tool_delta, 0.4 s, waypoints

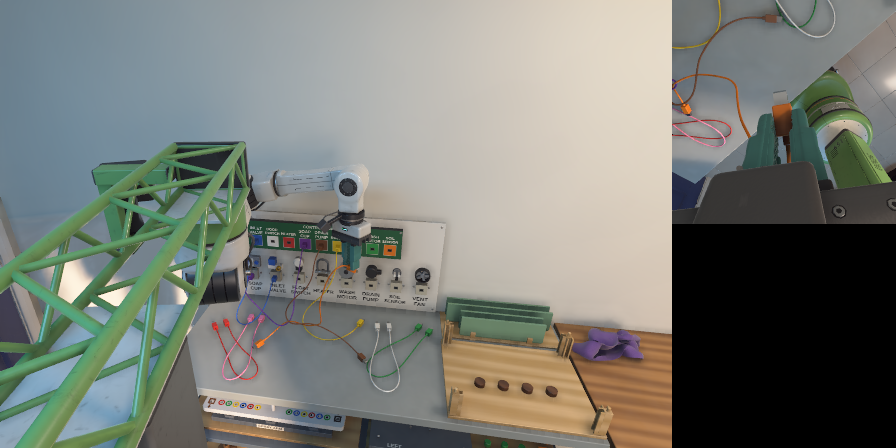R 41 556 962, 1 100 -4, 74 -4 -68, 15. Base. Camera 930, 0 42 91, 100 0 0

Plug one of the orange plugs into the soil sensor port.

R504503435501488484485 B500500500
